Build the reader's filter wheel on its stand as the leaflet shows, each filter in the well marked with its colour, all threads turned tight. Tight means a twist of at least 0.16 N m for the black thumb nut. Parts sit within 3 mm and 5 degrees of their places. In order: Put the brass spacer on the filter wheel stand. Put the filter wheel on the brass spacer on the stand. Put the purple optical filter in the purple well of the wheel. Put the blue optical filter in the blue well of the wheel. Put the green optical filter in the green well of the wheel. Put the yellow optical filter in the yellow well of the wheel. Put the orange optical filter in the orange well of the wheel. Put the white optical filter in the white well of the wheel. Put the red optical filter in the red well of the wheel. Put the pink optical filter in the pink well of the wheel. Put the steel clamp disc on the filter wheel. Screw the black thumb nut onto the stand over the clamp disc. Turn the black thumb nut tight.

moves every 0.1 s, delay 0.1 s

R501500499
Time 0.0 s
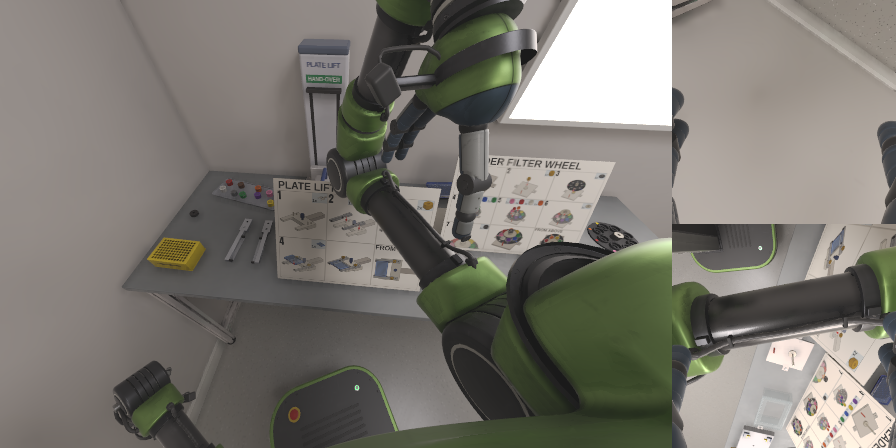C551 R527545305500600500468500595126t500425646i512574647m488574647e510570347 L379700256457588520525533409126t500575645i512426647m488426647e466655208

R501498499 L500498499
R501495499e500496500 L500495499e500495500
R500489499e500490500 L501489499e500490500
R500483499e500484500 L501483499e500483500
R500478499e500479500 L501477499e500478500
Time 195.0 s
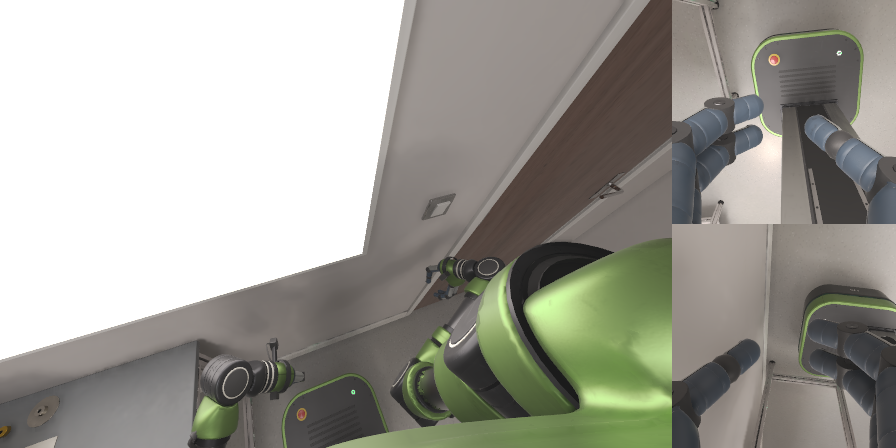C551 R587688336485599502549509413032t500475646i512524646m488524646e548659259 L464687267500600502599500514028t500523645i512478647m488478646e440647178

B511499500
hold
hold
hold
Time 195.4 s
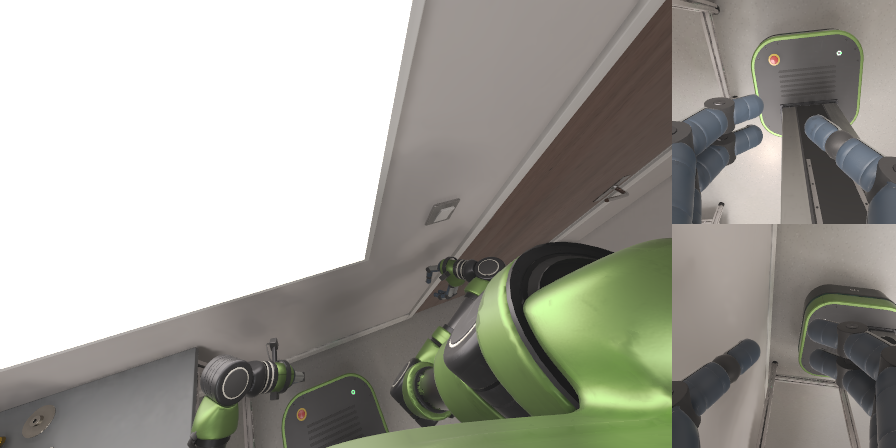C551 R587688337485599502549509413032t500475646i512524646m488524646e547659260 L464687267500600502599500514028t500523645i512478647m488478646e439647179

hold
hold
L486501503495490501500t500502500i500498499m500497500
L471501506490480502500
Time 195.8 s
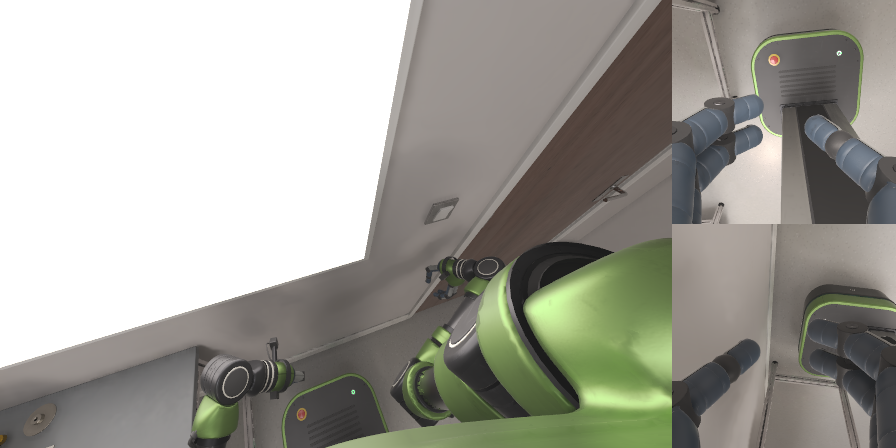C550 R587688337485599502549509413032t500475646i512524646m488524646e547659260 L464687268500600501599500515029t500524645i512478647m488478646e440647180

L455501512486469505500i500498500
L444500518484463507500
L435499521484460510500
L428498520484459512500
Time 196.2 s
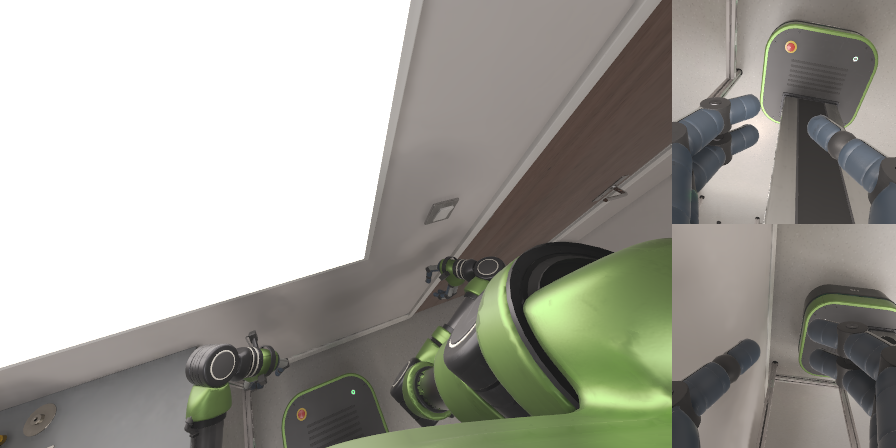C550 R586687337485599502549509413032t500475646i512524646m488524646e547659261 L448687272497599485587511548033t500525645i512476647m488475646e450652191

L422498513486460514500
L419498504489461515500
L420498494492465516500
L421498486494468516500
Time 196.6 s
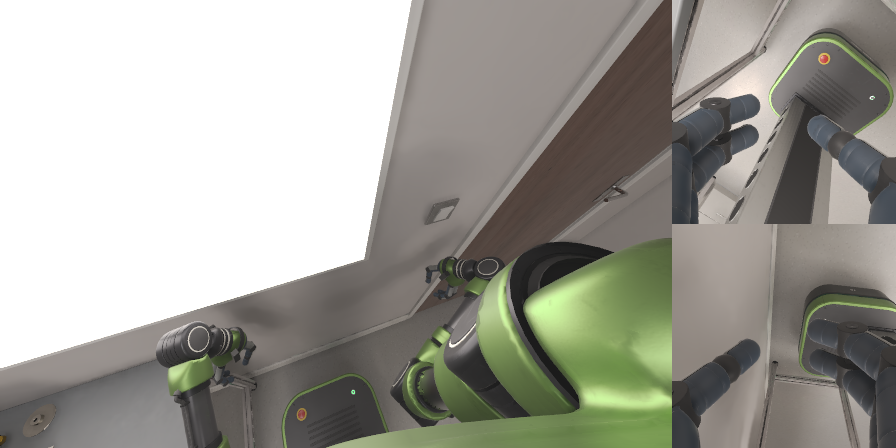C551 R587688337485599502549509413032t500475646i512524646m488524646e547659260 L423687274493595469557529577033t500525645i512475647m488475646e454656205

L422499480496471516500
L421499476498472516500
L420499473500473515500
L419499471502474515500
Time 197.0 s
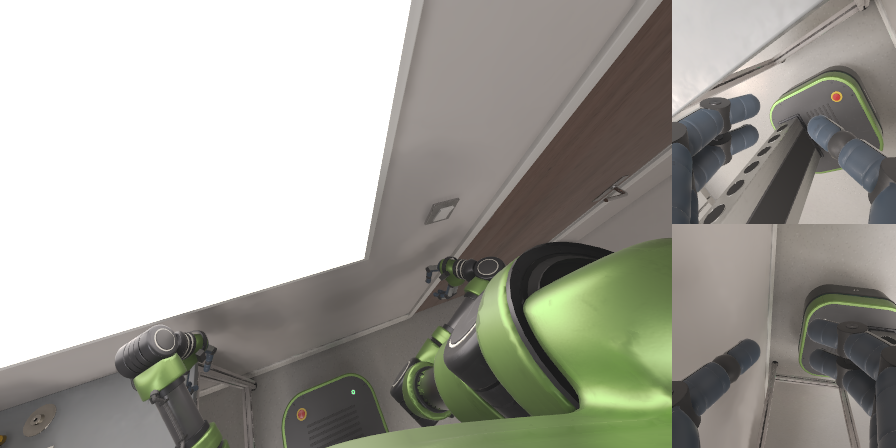C551 R586688337485599502549509413032t500475646i512524646m488524646e547659260 L399686268490592463525538589033t500525645i512475647m488475646e455657213

L418500470503476514500
L417500471505477513500
L417500472506478512500
L416500473508478511500
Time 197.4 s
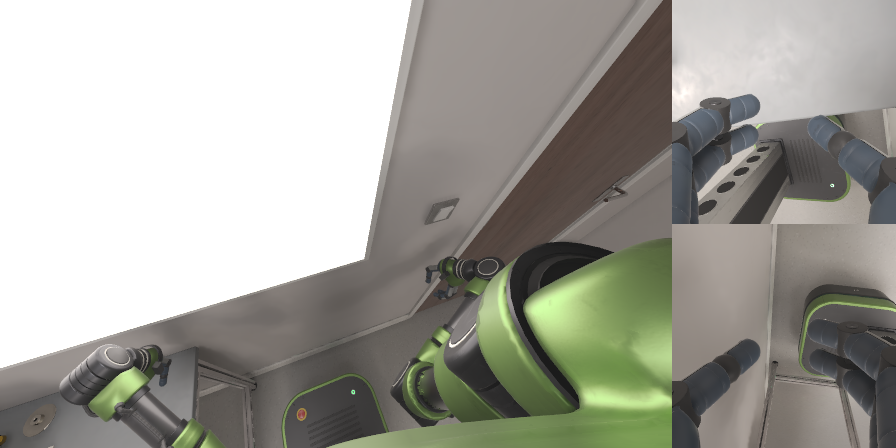C551 R587688337485599502549509413032t500475646i512524646m488524646e547659260 L373687259487593464495535593033t500525645i512475647m488475646e450659221

L416501475509478510500
L415501477510478509500
L415502479510477508500
L414503482511476507500
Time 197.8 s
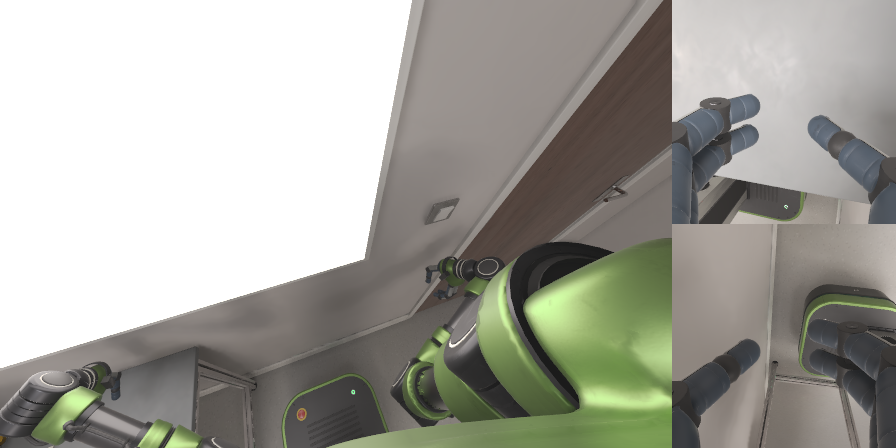C551 R587687337485599502549509413032t500475646i512524646m488524646e547659260 L347687252487595471469524592033t500525645i512475647m488475646e437659228

L414504484512475506500
L414505487512474505500
L414507489512473504500
L415510492512472503500
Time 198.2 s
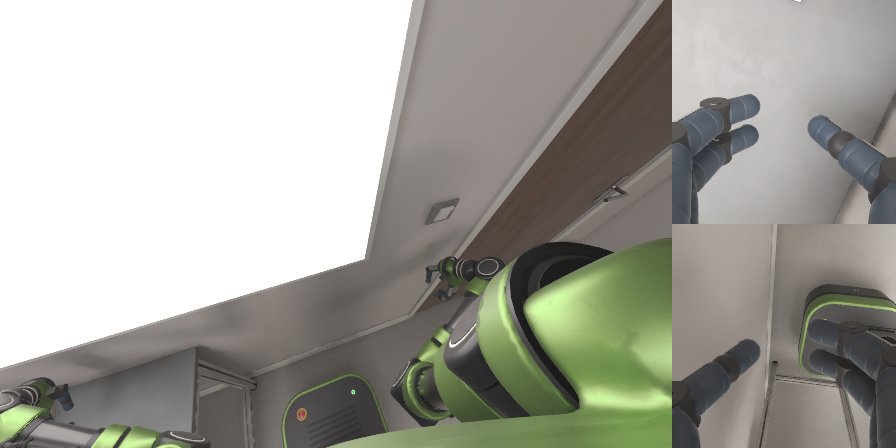C551 R587687337485599502549509413032t500475646i512524646m488524646e548659260 L320689248490597479444512582033t500525645i512475647m488475646e417655230

L419513494512471501500
L424517497511471500500
L432521499510471499500
L441525501508472499500
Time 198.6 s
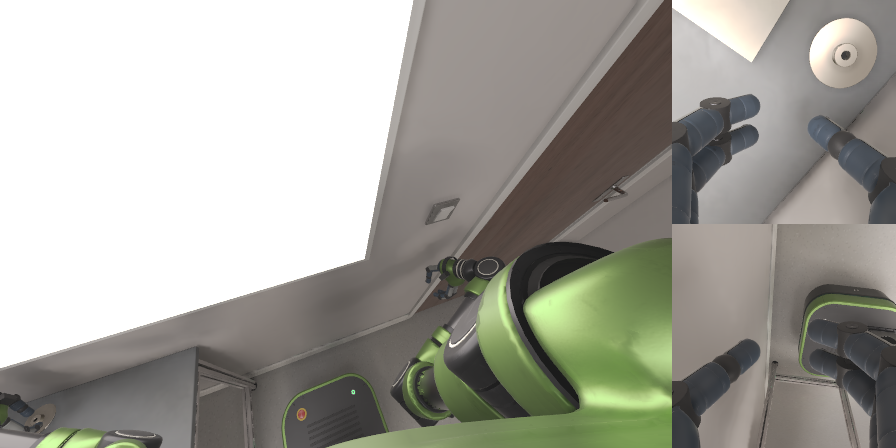C551 R587687337485599502549509413032t500475646i512524646m488524646e548659260 L295695246496599489421504561033t500525645i512476647m488475646e397646231

L454532502507473498500
L467535503505474498500
L481528503504481499500
hold
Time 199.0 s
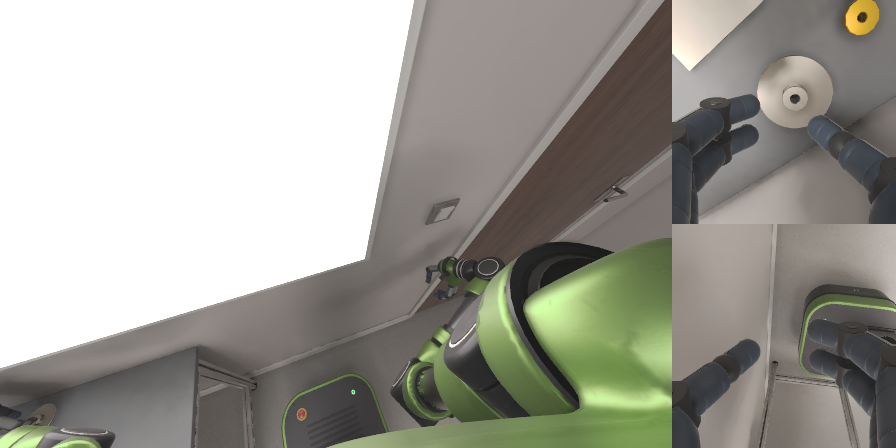C551 R587687337485599502549509413032t500475646i512524646m488524646e548659260 L283705246502600495407504536033t500525645i512475647m488475646e383636233

hold
hold
hold
hold
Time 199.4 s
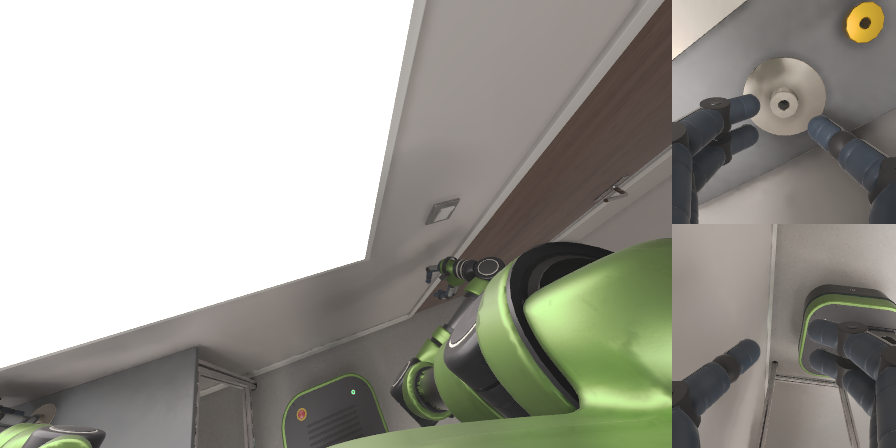C551 R587687337485599502549509413032t500475646i512524646m488524646e548659260 L282707247502600496406503533033t500525645i512475647m488475646e382635233

hold
hold
L502498500
hold
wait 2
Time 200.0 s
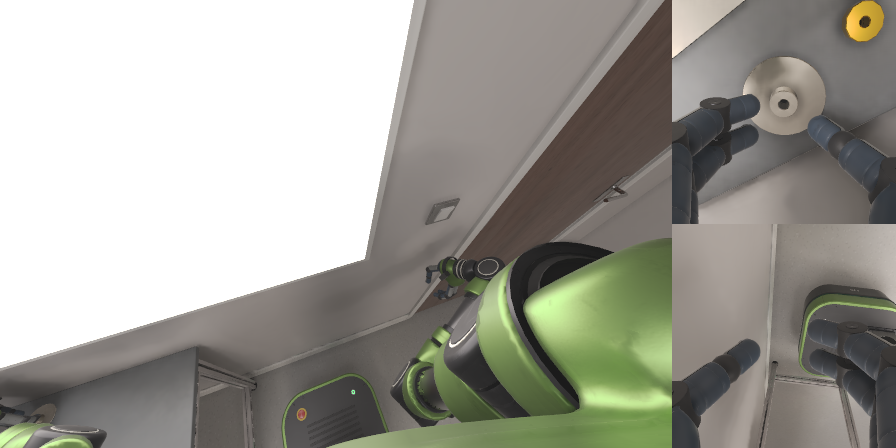C551 R587687337485599502549509413032t500475646i512524646m488524646e548659260 L282706247501600496406503533033t500525645i512475647m488475646e383636233

hold
L500504498
L500510497499500499500
L500515497
L500516498
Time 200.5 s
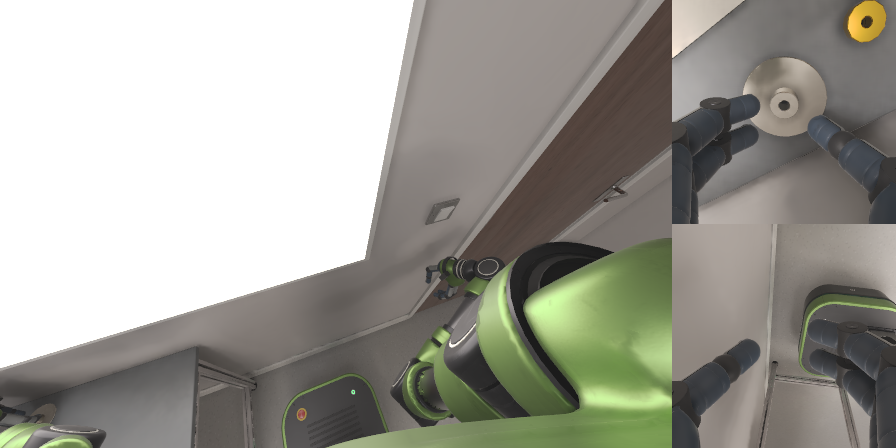C551 R587687337485599502549509413032t500475646i512524646m488524646e548659260 L282708247502600496406503533033t500525645i512475647m488475646e381634233

L501516499
L501513499
L501509499
hold
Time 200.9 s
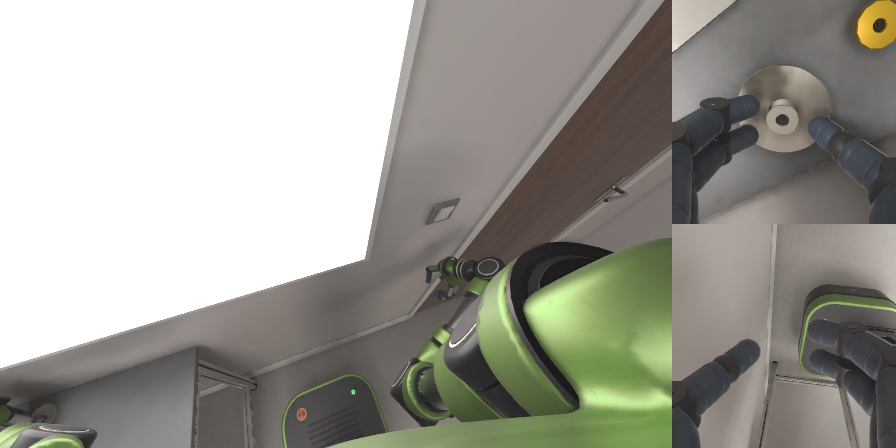C551 R587687337485599502549509413032t500475646i512524646m488524646e548659260 L282713247503600495406504533033t500525645i512475647m488475646e379633233

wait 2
Lt500501501
hold
Lt500496500i500505500m500504500
L501501500t500495500
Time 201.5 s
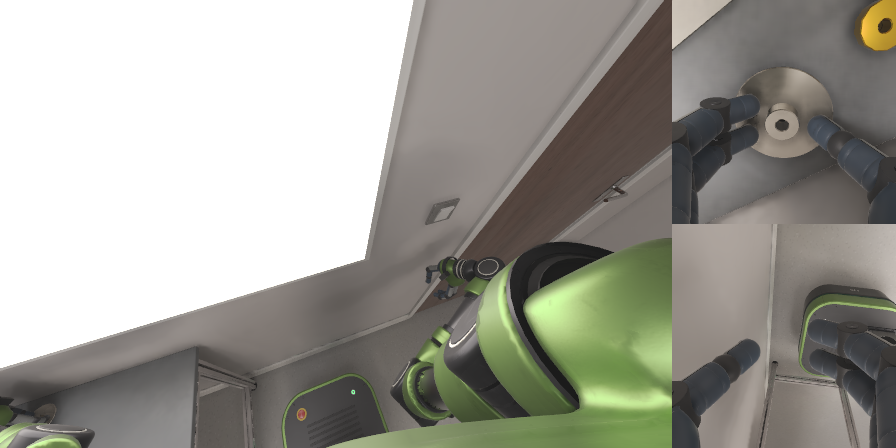C551 R587687337485599502549509413032t500475646i512524646m488524646e548659260 L282714246502600495406504533031t500525646i512476647m488476646e379633233

Lt500495500i500505500m500504500
Lt500495500i500505500m500504500
Lt500495500i500505500m500504500
Lt500495500i500505500m500504500
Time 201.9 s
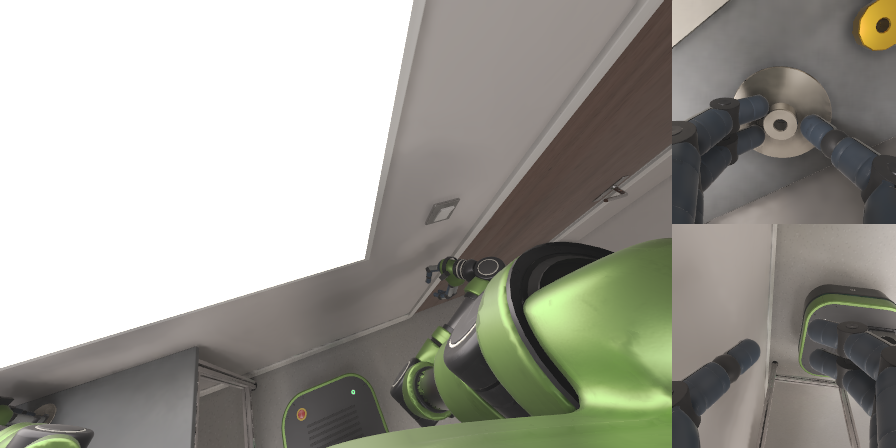C551 R587687337485599502549509413032t500475646i512524646m488524646e548659260 L281714247502600495406504533020t500519645i512483647m488481646e379632233

Lt500495500i500505500m500504500
Lt500501500i500500499m500504500
Lt500499500i500502499m500500501
Lt500495498i500505498m500502499
Lt500491497i500508498m500505498
Lt500489496i500509497m500508497
Lt500492497i500507498m500505498
Lt500498499i500502499m500501499
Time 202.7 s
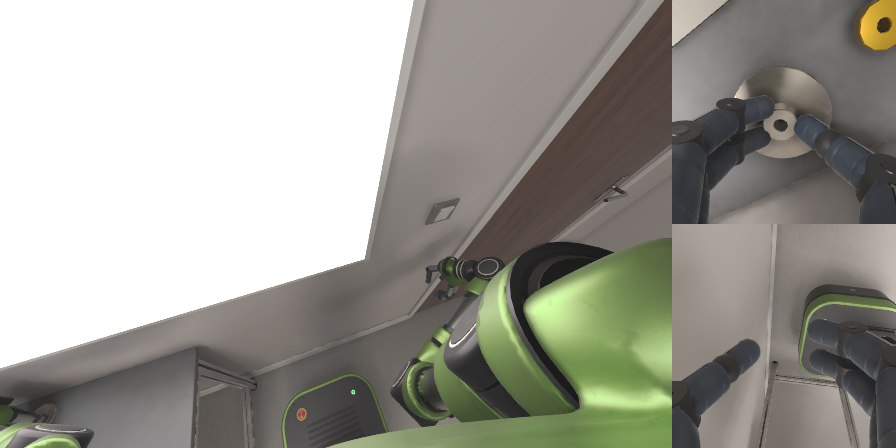C551 R587687337485599502549509413032t500475646i512524646m488524646e548659260 L282714247502600495406504533015t500516645i512485646m488484646e379632233

L502501500t500502500i500499500m500498500
Lt500503500i500497500m500497500
Lt500504501i500496500m500496501
Lt500505501i500496500m500495501
Lt500505501i500497500m500497500
Lt500505501
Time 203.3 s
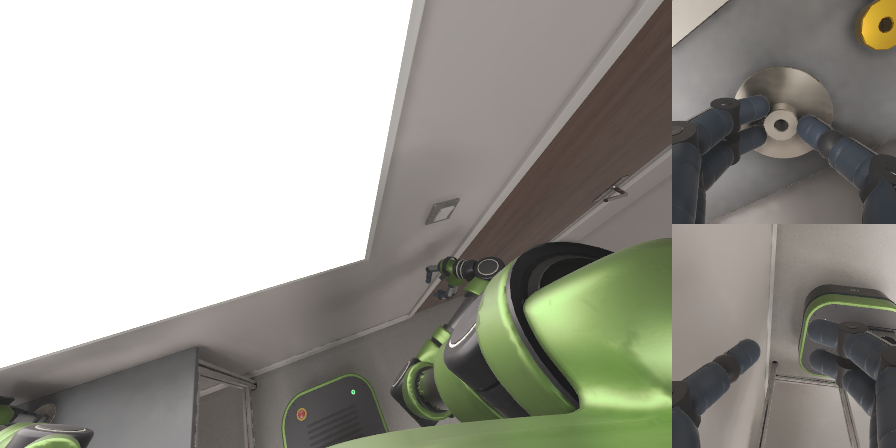C550 R587687337485599502549509413032t500475646i512524646m488524646e548659260 L282715247502600495406504533021t500518645i512481647m488480647e379632233

Lt500505501m500498500
Lt500506501m500499500
hold
L501502499t500506501
hold
Lt500505502
hold
L500502499500500500500
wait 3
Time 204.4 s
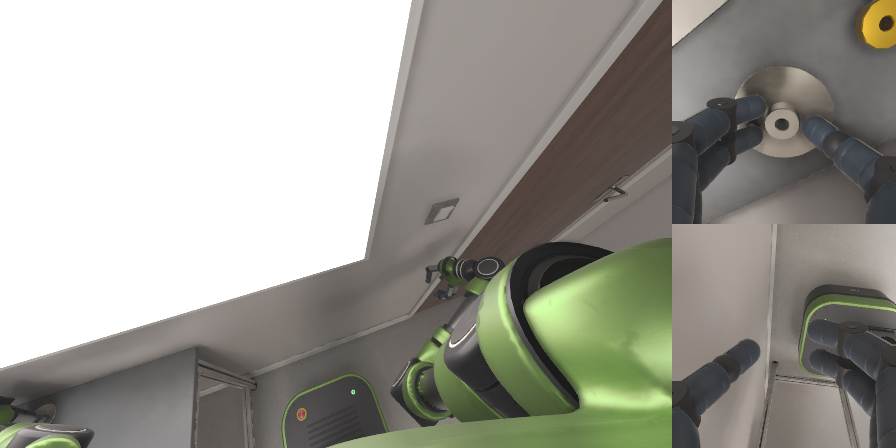C551 R587688337485599502549509413032t500475646i512524646m488524646e547659260 L281714247502600495406503533025t500521645i512479647m488478647e378632233

L501503499t500498501i500505500m500505500
Lt500497501
Lt500497501i500505500m500505500
L502504499t500496500i500501500m500505500
Lt500495500m500501500
L503505499t500495500
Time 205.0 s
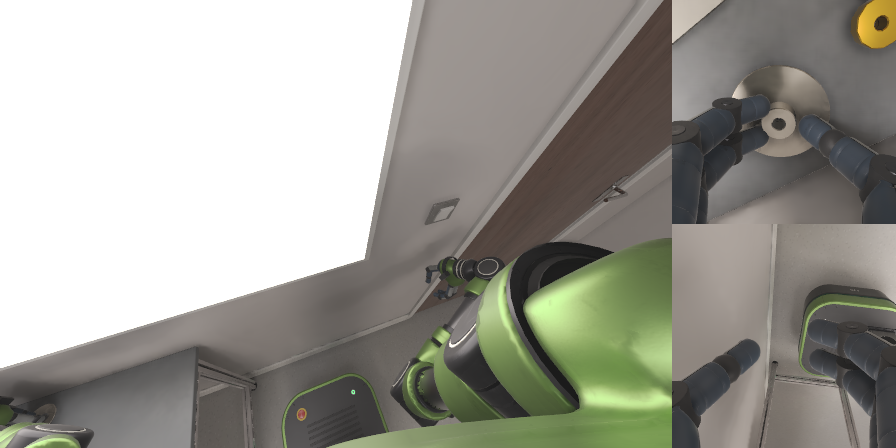C551 R587687337485599502549509413032t500475646i512524646m488524646e547659260 L281714247501600496406503533018t500518645i512482647m488483647e378632233

Lt500496500
Lt500499500i500503499m500503499
Lt500496498i500507498m500507498
Lt500492497i500510497m500510497
Lt500491496
hold
L503499499
L505490499t500491497
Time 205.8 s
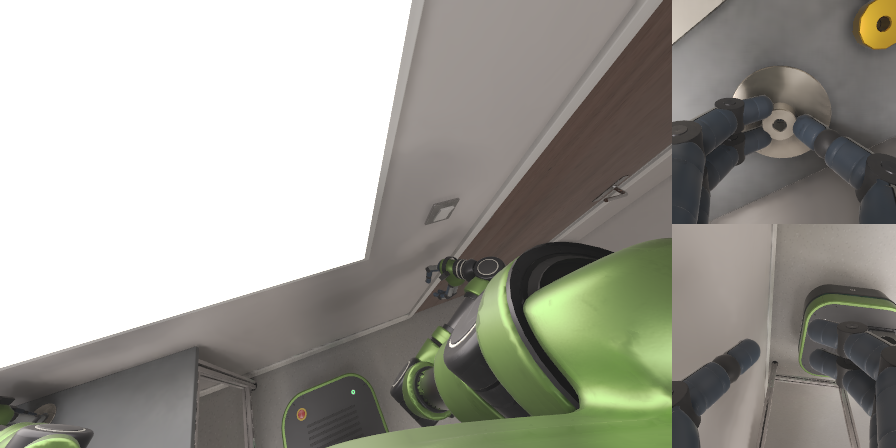C550 R587687337485599502549509413032t500475646i512524646m488524646e547659260 L281715247502600495406503533013t500515644i512484647m488485646e378632233

L510479500500501499500
L518466501500502500500
L529460501500506500500
L540460502500510500500
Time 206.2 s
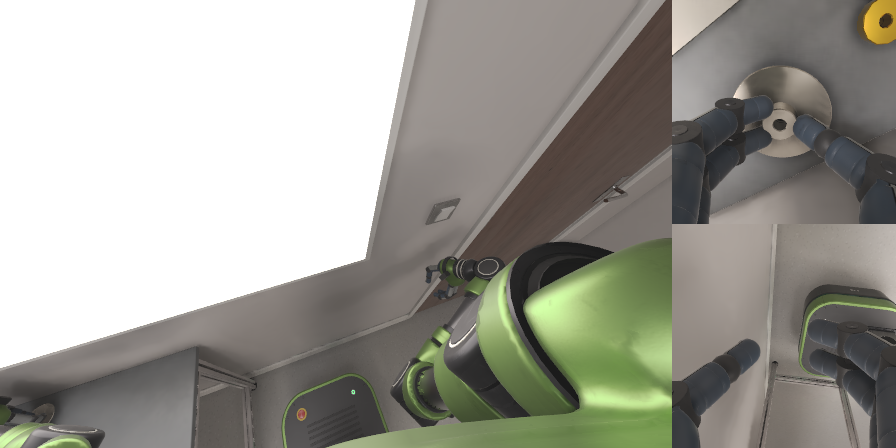C551 R587687337485599502549509413032t500475646i512524646m488524646e548659260 L285709247502600495406504534013t500515644i512484647m488485646e387639233

L549463502501516500500
L555467504502523499500
L559471503502529499500
L561474504502535499500
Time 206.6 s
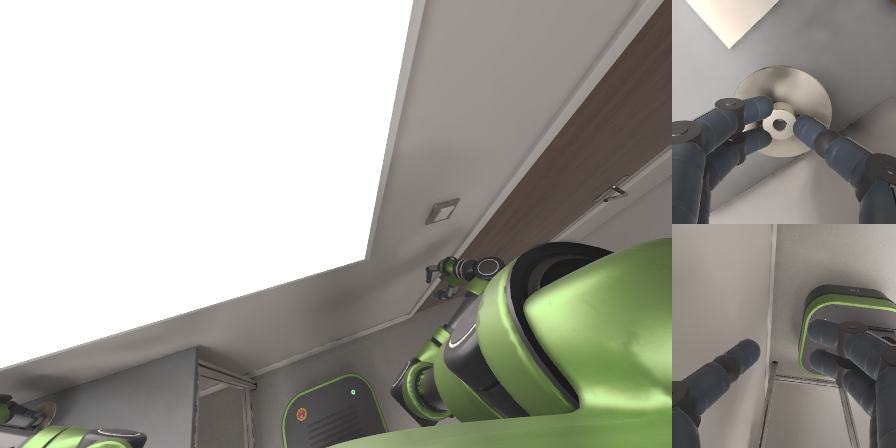C551 R587687337485599502549509413032t500475646i512524646m488524646e548659260 L299698248501600496414503550013t500515644i512484647m488485646e401649230

L560477503502540499500
L557480503502543499500
L553483503503544499500
L549486503503543498500
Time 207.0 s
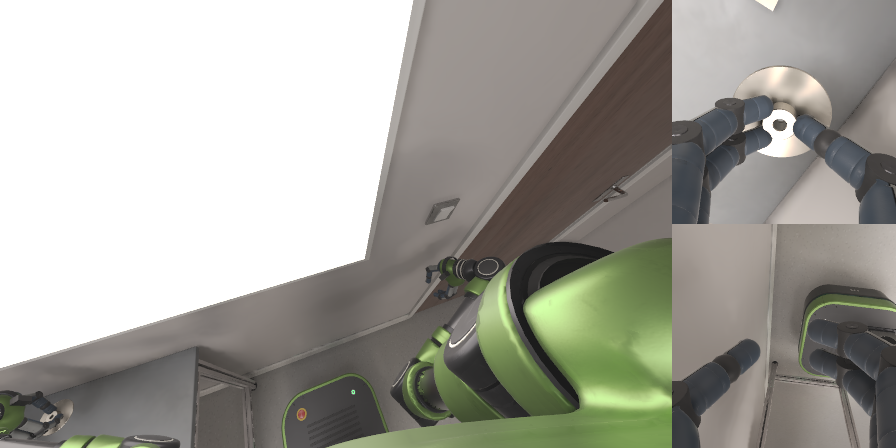C551 R587687337485599502549509413032t500475646i512524646m488524646e548659260 L318691249500600497442502581013t500515644i512484647m488485646e413654228

L539489502503536498500
L525493501502524499500
hold
hold
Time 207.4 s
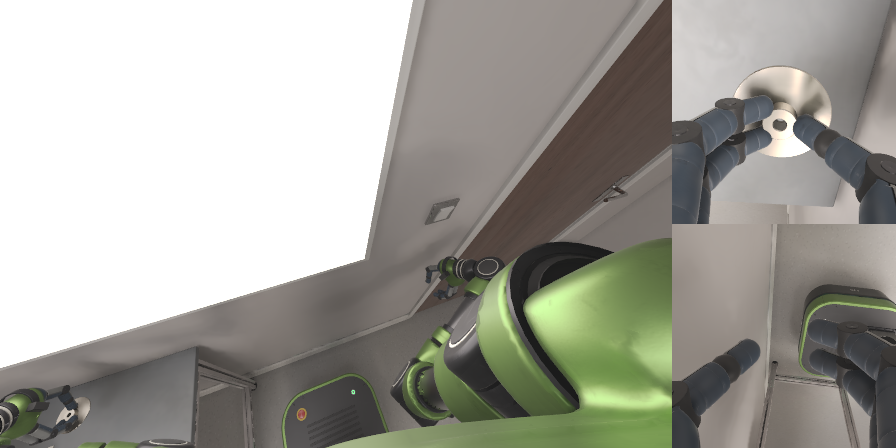C551 R587687337485599502549509413032t500475646i512524646m488524646e548659260 L329688250500600499475501597013t500515644i512484647m488485646e417655227

hold
hold
L501499499500500499500
B496500499
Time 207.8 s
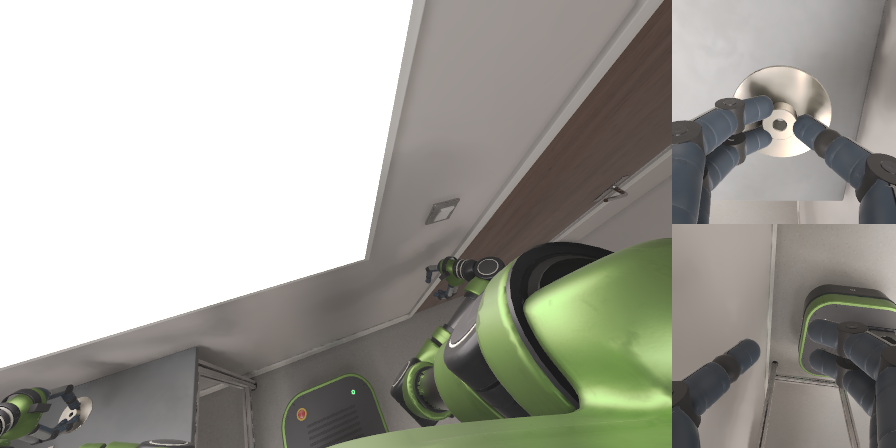C551 R587687337485599502549509413032t500475646i512524646m488524646e548659260 L330688250501600500477500597013t500515644i512484647m488485646e416655227

B489500496
B481501493
B473502490
B466502487
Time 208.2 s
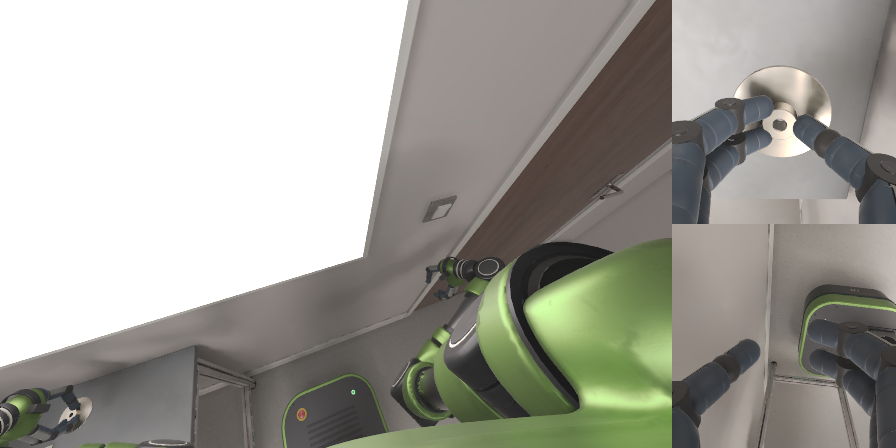C551 R587687336485599502549509413032t500475646i512524646m488524646e548659257 L330688249501600499477501597013t500515644i512484647m488485646e417655224

B459502484
B452503481
B446503479
B441504477
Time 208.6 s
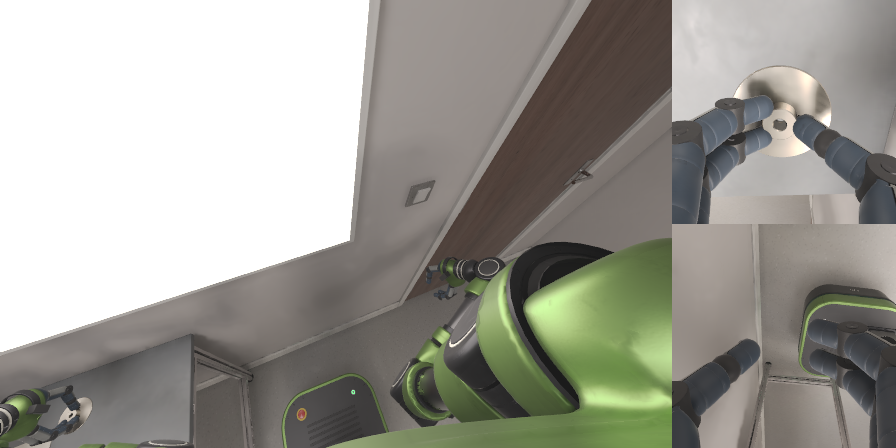C551 R587687336485599502549509413032t500475646i512524646m488524646e549659256 L330688250501600500477501597013t500515644i512484647m488485646e417655224

B436504476
B432505474
L500499499 B428505473
B426505472
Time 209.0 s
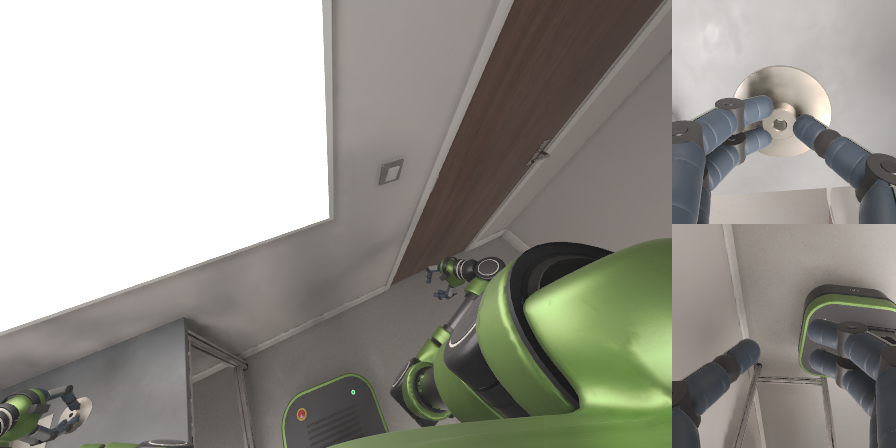C551 R587687337485599502549509413032t500475646i512524646m488524646e549659256 L330688250501600500477501597013t500515644i512484647m488485646e417655224

B425505471
B425505471
B424505471
B425505471
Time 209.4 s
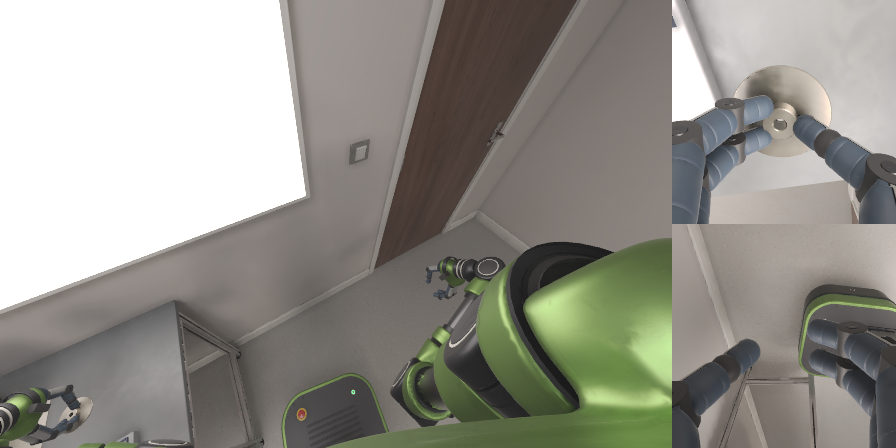C551 R587687337485599502549509413032t500475646i512524646m488524646e549659256 L330687250501600500477501597013t500515644i512484647m488485646e417655224

B427505472
B430505473
B434504475
B438504476
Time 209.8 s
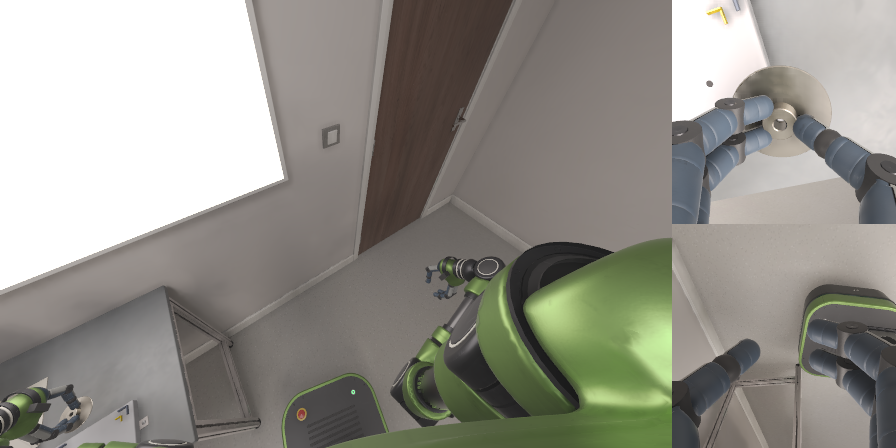C550 R587687337485599502549510413032t500475646i512524646m488524646e548659257 L330687251501600500477501597013t500515644i512484647m488485646e417655225

B443503478
B449503480
B455503483
B462502486
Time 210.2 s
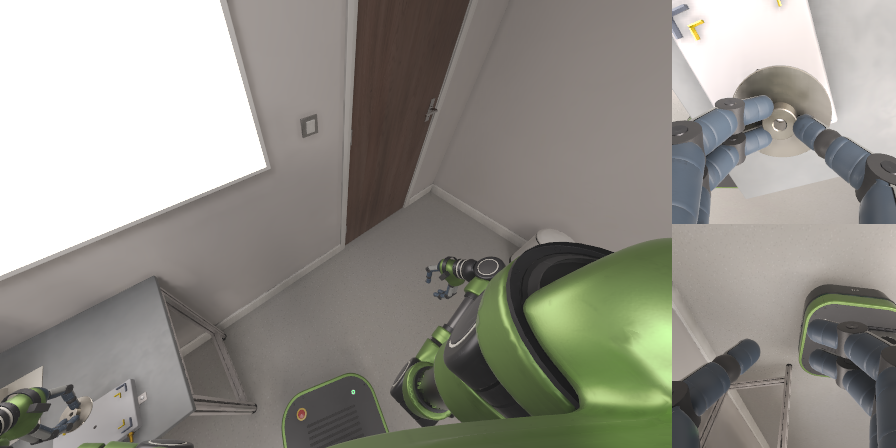C550 R587687338485599502549510413032t500475646i512524646m488524646e548659259 L330687251501600500477500597013t500515644i512484647m488485646e416655227

B469502488
B477501491
B485501494
B493500498
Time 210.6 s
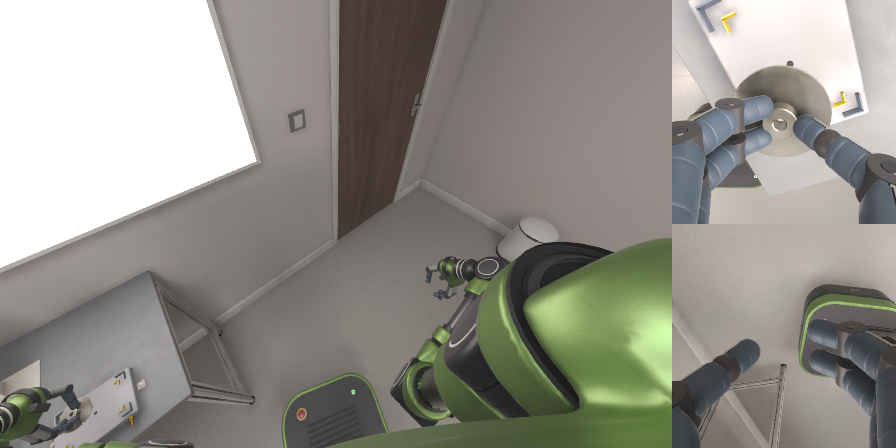C550 R587687338485599502549510413032t500475646i512524646m488524646e548659261 L330687251501600500477500597013t500515644i512484647m488485646e416655228

B497503499
B497509500
B494518500
B491526501
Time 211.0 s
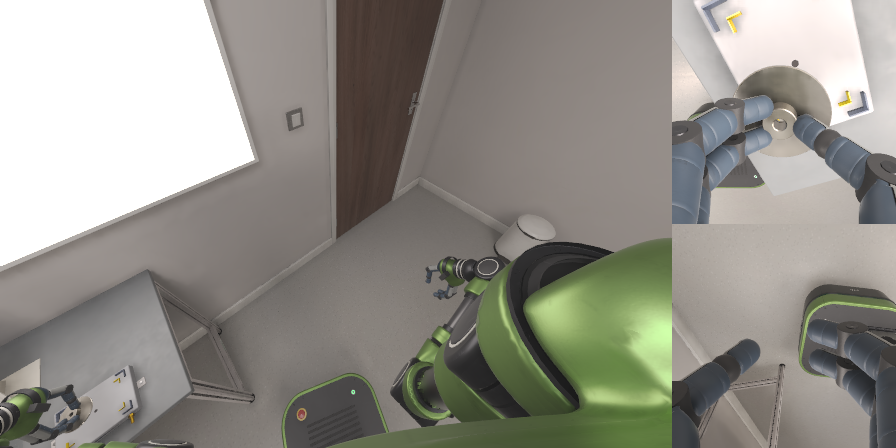C551 R586688337484599502549509413032t500475646i512524646m488524646e545659258 L329687250501600499477501597013t500515644i512484647m488485646e414655225

B488534500
B485541500
B483548500
B481554501
